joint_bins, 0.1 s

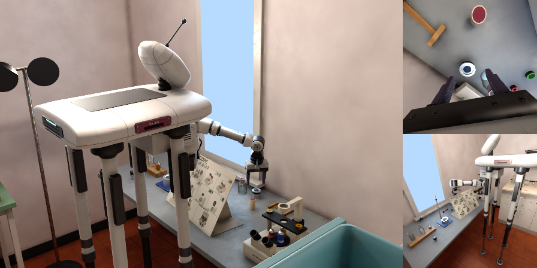R joints -56 98 107 107 94 74 70, 734 66 99, 7 11 -99, -86 52 0, 70. Torso joints 671. Base. Camera -634 -1249 1026, 58 75 -33, 78 -62 -3

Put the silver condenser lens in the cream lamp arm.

129 127 129 126 129 127 129 162 128 128 128 128
